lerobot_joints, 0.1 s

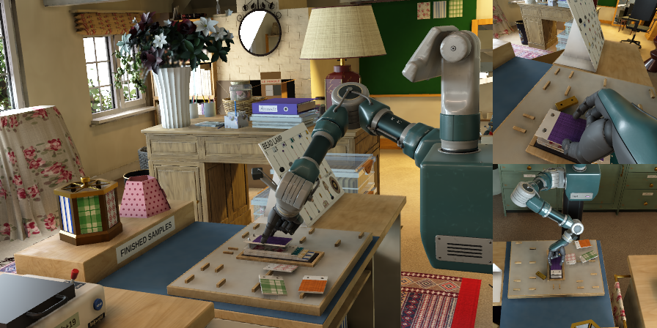R joints 115 28 -127 117 -111 95 9, 533 -150 79, 53 0 -85, -1 -100 0, 22, tips 15 24 124, 15 77 125, 6 45 63, -10 43 56, -22 42 51. Torso joints 558. Camera -43 1227 597, 40 -89 -21, -91 -40 -6
{"j1.pos": 115.2, "j2.pos": 28.0, "j3.pos": -126.9, "j4.pos": 117.4, "j5.pos": -111.4, "j6.pos": 95.5, "j7.pos": 8.5, "grip.pos": 23, "thumb_x.pos": 15.1, "thumb_y.pos": 24.3, "thumb_z.pos": 124.4, "index_x.pos": 14.9, "index_y.pos": 77.1, "index_z.pos": 125.5, "middle_x.pos": 6.2, "middle_y.pos": 44.7, "middle_z.pos": 63.0, "ring_x.pos": -9.9, "ring_y.pos": 42.5, "ring_z.pos": 56.0, "little_x.pos": -21.9, "little_y.pos": 41.9, "little_z.pos": 50.8, "t1.pos": 557.7}

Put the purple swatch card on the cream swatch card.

{"j1.pos": 114.6, "j2.pos": 27.8, "j3.pos": -127.2, "j4.pos": 117.3, "j5.pos": -111.9, "j6.pos": 95.3, "j7.pos": 9.0, "grip.pos": 7, "thumb_x.pos": 15.4, "thumb_y.pos": 32.4, "thumb_z.pos": 122.6, "index_x.pos": 15.4, "index_y.pos": 68.4, "index_z.pos": 124.5, "middle_x.pos": 6.3, "middle_y.pos": 44.8, "middle_z.pos": 62.9, "ring_x.pos": -10.1, "ring_y.pos": 42.5, "ring_z.pos": 55.8, "little_x.pos": -21.4, "little_y.pos": 41.7, "little_z.pos": 51.0, "t1.pos": 557.7}
